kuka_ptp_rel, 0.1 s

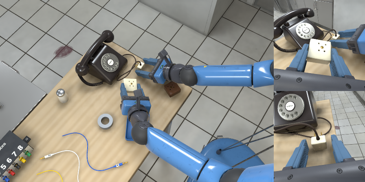R joints -15 3 67 -63 -18 -110, 607 -138 23, 89 -4 -46, -5 -100 0, 54. L joints -9 5 76 67 -41 83, 586 2 98, 60 -71 -38, -80 -52 -29, 50. Torso joints 845. Camera 302 429 1104, 23 -38 -90, -89 -46 -3

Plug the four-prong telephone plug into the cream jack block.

R: PTP_REL {A1 0.01, A2 0.07, A3 -0.11, A4 -0.03, A5 0.02, A6 0.03}
L: PTP_REL {A1 0.01, A2 0.07, A3 -0.11, A4 0.03, A5 0.00, A6 -0.04}
L: GRIP(39.7)
